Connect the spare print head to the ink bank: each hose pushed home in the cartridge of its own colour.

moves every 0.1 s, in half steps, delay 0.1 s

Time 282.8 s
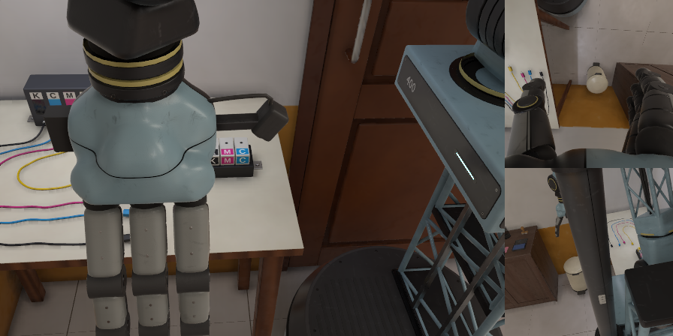C543 R484585312500600500509500400152t500408676i530590678m500590678r470590678e551450381

hold
B496500500
B486500500
B472500500
B459500500
B450500499
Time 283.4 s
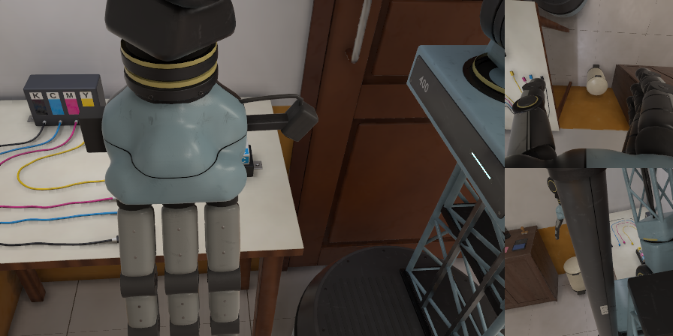C543 R494585313500600500509500400152t500408676i530590678m500590678r470590678e561450382

B443500499
B438500500
B438500500
B442500500
B448500499
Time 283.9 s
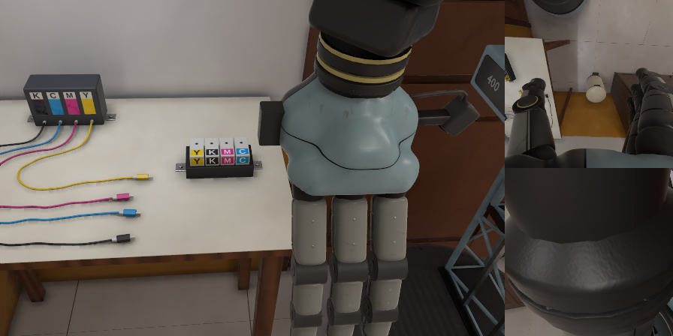C543 R526585316499600500509500400152t500408676i530590678m500590678r470590678e593450385

B458500499
B470500500
B484500500
hold
hold
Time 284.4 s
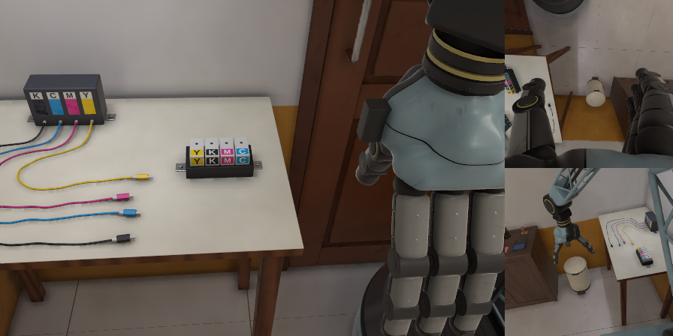C543 R539585318499600500509500400152t500408676i530590678m500590678r470590678e607450386

hold
hold
hold
Ri500507497r500507497
Ri500517491r500517491
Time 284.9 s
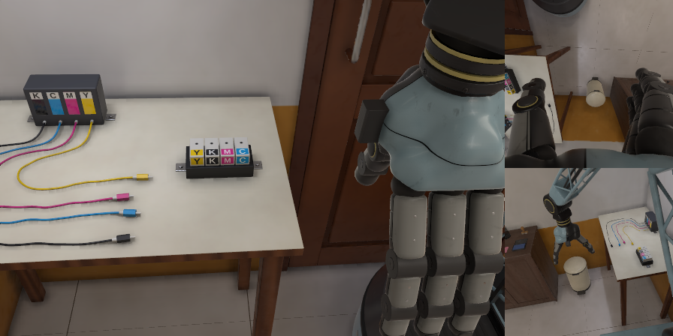C543 R539585318500600500509500400152t500408676i530591678m500590678r470591678e606450386

Ri500523487r500523487
Ri500522486r500522486
Ri500516489r500516489
Ri500511492r500511492
Ri500507495r500507495
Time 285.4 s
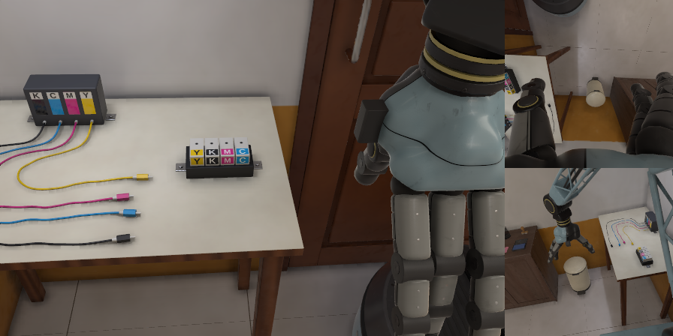C543 R539585318500600500509500400152t500407676i530620661m500590678r470620661e606450386

Ri500505496r500505496
R497502505500502500500t500502500m500498500
R482506519500514500500t500506500m500495500
R467512533501526502500t500508500m500492500
R461514541499532502500t500510500m500490500
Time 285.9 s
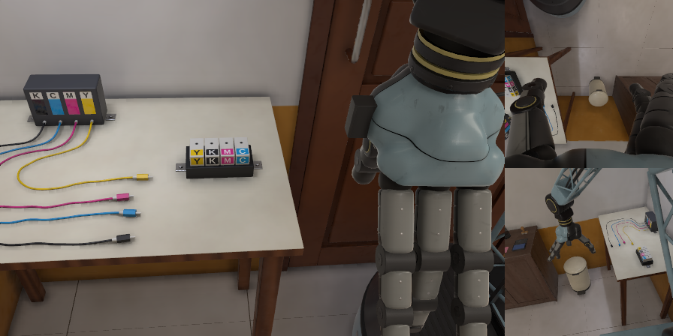C543 R535586322499600500499500400148t500413676i530623659m500585679r470623659e605451386

R461516541499536502500t500510499m500490499
R461516541501538502500t500509499m500490499
R461516541501538502500t500507500m500490500
R461516541501538502500t500506500m500490500
R461514541501538504500t500506500m500489500
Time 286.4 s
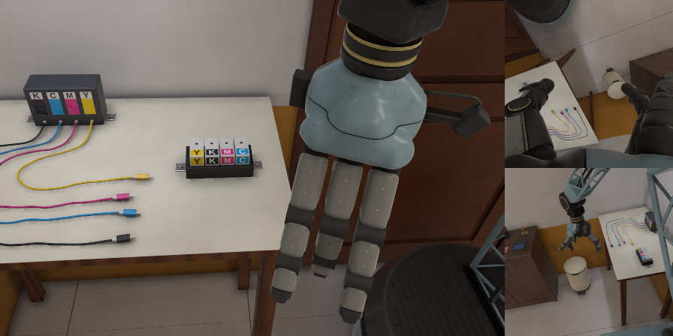C543 R525590333498600500465499406120t500425676i530623659m500568678r470623659e602452387

R461516539501538504500t500507500m500488500
R463516539501538504500t500508500m500488500
R463516541501538502500t500508499m500489500
R463516541501538502500t500509500m500489500
R461516541501536504500t500509500m500489495
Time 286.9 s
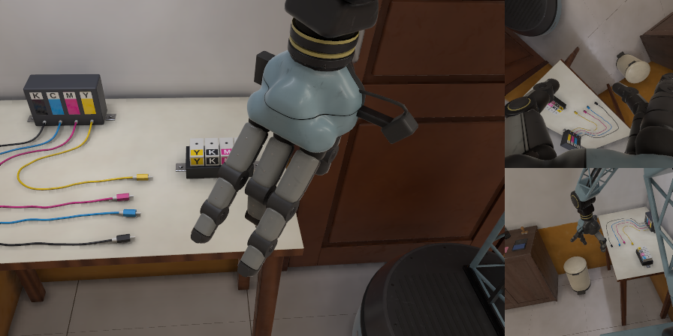C543 R515595344496600502433499425092t500436676i530623659m500551678r470623659e597455387

R463518539503536503500t500509500m500488489
R463518539502538501500t500509500m500489485
R463518539502538501500t500509500m500490487
R463518541501538504500t500509498m500490492
R463518539501538504500t500510493m500490497
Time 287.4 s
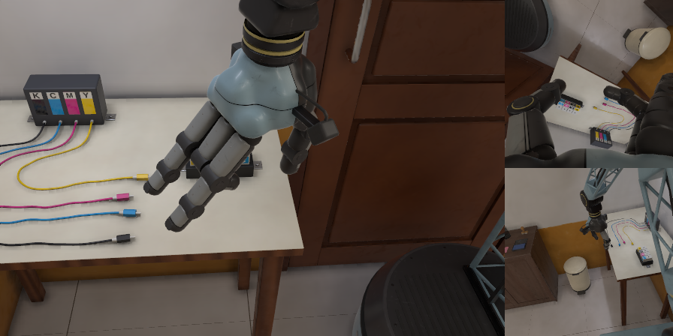C543 R504600354495600505412498453061t500448676i530623659m500533661r470623659e591459385

R461518539502538501500t500511488m500494499
R463520539502536501500t500511485m500495500
R463520539502536501500t500510488m500496500
R463520541502538501500t500510493
R461520539502538501500t500508497
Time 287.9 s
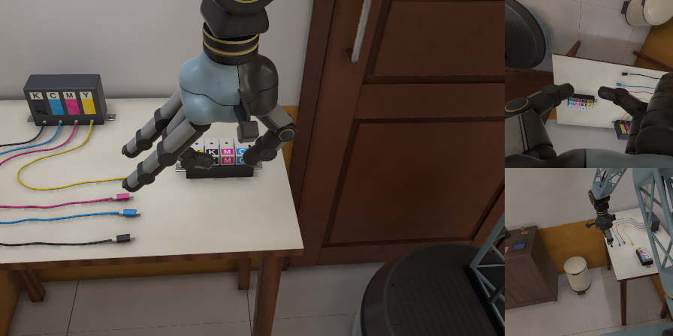C543 R494605365497600508401498487035t500466658i530623659m500524660r470623659e584464383

R463522539502538501500t500507500
R463520539502538501500t500505500
R463522539504538501500t500503500i500502498m500499499r500502498
R462524537504536501500t500505498i500499500m500493497r500499500
R464524536502536501500t500502500i500502498m500500501r500502498
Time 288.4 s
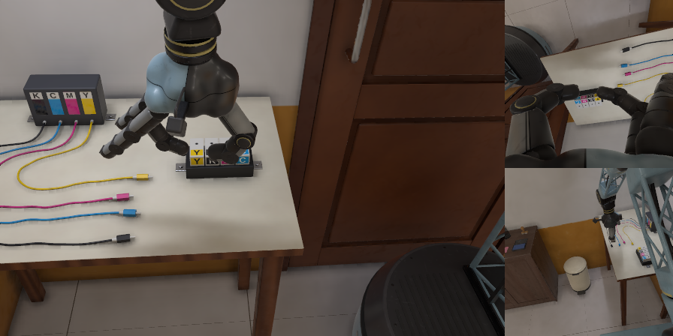C543 R484611376500599511403498523025t500473657i530621660m500522659r470621660e575472381

R463524539502538501500t500503499i500502498m500496499r500502498
R463524539502538501500t500500501i500505496m500503502r500505496
R464526538502538501500i500505496r500505496
R464526538502538499500m500503501
R464526538502538499500
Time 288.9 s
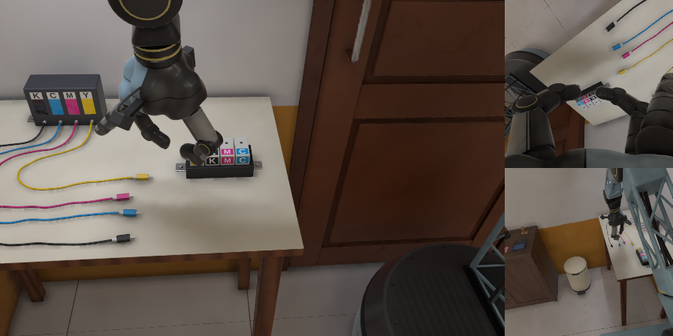C543 R474617386504599512417497556024t500475658i530623658m500522660r470623658e565482381

R464530536502538499500i500502498r500502498
R464530538504538499500
R464530538502536499500
R466532536502536499500
R467534533502538499500
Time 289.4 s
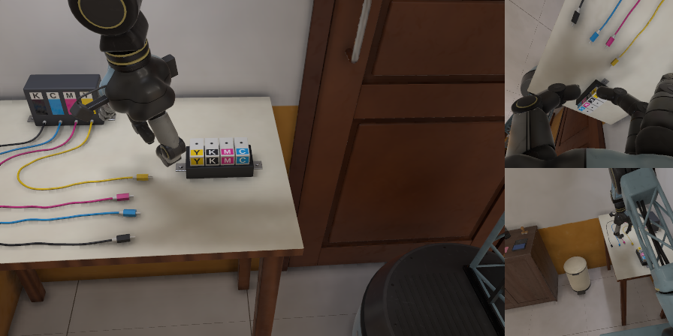C543 R465625396510599511442496581025t500475658i530623659m500523660r470623659e555495382

R467536533502538499500
R468538535502538499500
R470538535502538499500
R473542530502538499500
R472548528502536499500
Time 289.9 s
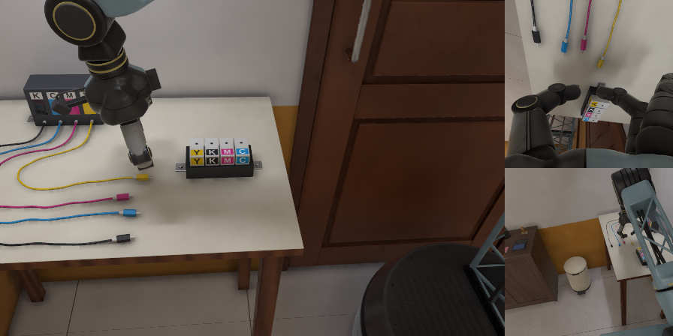C543 R456636404515598509475495597025t500475658i530623659m500523660r470623659e546511385

R475554529502532499500
R479558524500522500500
R484558517500512500500
R490548511500506500500
R497534503
